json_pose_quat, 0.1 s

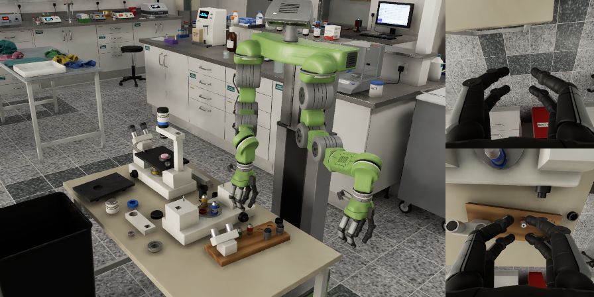R 421 183 144, 0 0 -100, -100 -6 0, 18, tips 19 -17 147, 18 17 147, -18 17 147, -18 -17 147. L 313 605 177, 0 0 -100, -99 10 0, 35, tips 18 25 147, 18 -25 147, -18 -25 147, -18 25 147. Base. Camera 1370 1241 976, -57 -72 -39, -79 62 2
{"right": {"position": [0.421, 0.183, 0.144], "rotation": [0.000, -0.728, 0.686, 0.001], "gripper": 0.018, "thumb": [0.019, -0.017, 0.147], "index": [0.018, 0.017, 0.147], "middle": [-0.018, 0.017, 0.147], "ring": [-0.018, -0.017, 0.147]}, "left": {"position": [0.313, 0.605, 0.177], "rotation": [0.001, -0.670, 0.743, -0.001], "gripper": 0.035, "thumb": [0.018, 0.025, 0.147], "index": [0.018, -0.025, 0.147], "middle": [-0.018, -0.025, 0.147], "ring": [-0.018, 0.025, 0.147]}, "base": [0.000, 0.000, 0.000]}

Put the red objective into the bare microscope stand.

{"right": {"position": [0.417, 0.194, 0.133], "rotation": [0.000, -0.848, 0.529, 0.000]}, "left": {"position": [0.312, 0.605, 0.177], "thumb": [0.018, 0.025, 0.146], "index": [0.018, -0.025, 0.146], "middle": [-0.018, -0.025, 0.146], "ring": [-0.018, 0.025, 0.146]}}
